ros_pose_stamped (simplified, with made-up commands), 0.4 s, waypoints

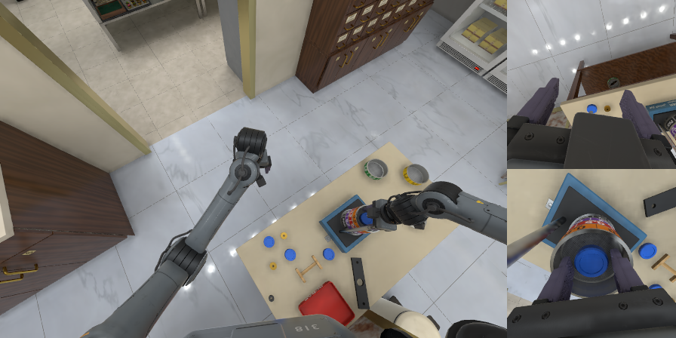R 257 -446 166, 0 0 -100, -95 30 0, 56. L 462 -28 261, 0 0 -100, 0 -100 0, 94. Base. Camera 216 -6 913, 36 -4 -93, -11 -99 0
right_pose: {position: {x: 0.2570, y: -0.4463, z: 0.1658}, orientation: {x: -0.591, y: 0.806, z: -0.001, w: 0.001}}
right_gripper: {position: 0.0559}
left_pose: {position: {x: 0.4624, y: -0.0278, z: 0.2606}, orientation: {x: 1.000, y: 0.000, z: 0.000, w: 0.000}}
left_gripper: {position: 0.0940}
base: {forward: 0.0000, left: 0.0000, turn_left: 0.000}

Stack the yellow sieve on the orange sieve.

right_pose: {position: {x: 0.2544, y: -0.4470, z: 0.1988}, orientation: {x: -0.595, y: 0.804, z: -0.001, w: 0.000}}
right_gripper: {position: 0.0189}
base: {forward: 0.0001, left: 0.0000, turn_left: 0.000}
